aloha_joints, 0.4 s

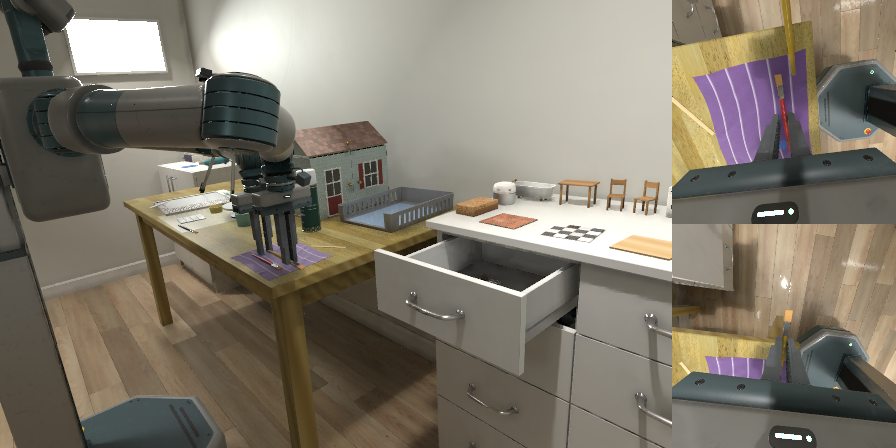R joints 88 72 -105 130 -101 78 -29, 430 -372 146, 0 0 -100, -100 2 0, 8. L joints 79 -8 -96 91 78 -85 10, 457 -190 118, 0 0 -100, -100 1 0, 15. Torso joints 667. Base. Camera -23 -1204 484, 56 78 -27, 79 -60 -9
[1.374, -0.138, -1.684, 1.596, 1.365, -1.491, 0.172, 0.12, 1.540, 1.253, -1.829, 2.272, -1.766, 1.359, -0.514, 0.06, 0.667, 0.000, 0.000, 0.000]

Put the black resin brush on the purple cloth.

[1.417, 0.085, -1.668, 1.877, 1.389, -1.510, 0.230, 0.12, 1.519, 0.968, -1.811, 2.236, -1.776, 1.364, -0.272, 0.00, 0.666, 0.000, 0.000, 0.000]
